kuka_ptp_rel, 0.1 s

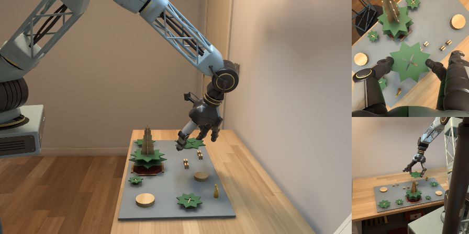R joints 36 42 19 92 5 67 -50, 674 -181 156, -19 39 -90, 89 45 0, 81, tips 0 -55 176, 30 108 170, 0 49 178, -30 106 170. Torso joints 553. Camera 265 -1040 529, 36 89 -29, 93 -37 3

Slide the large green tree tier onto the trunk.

PTP_REL {A1 0.49, A2 -2.72, A3 0.28, A4 2.98, A5 1.58, A6 -0.98, A7 1.24}
GRIP(66.4)
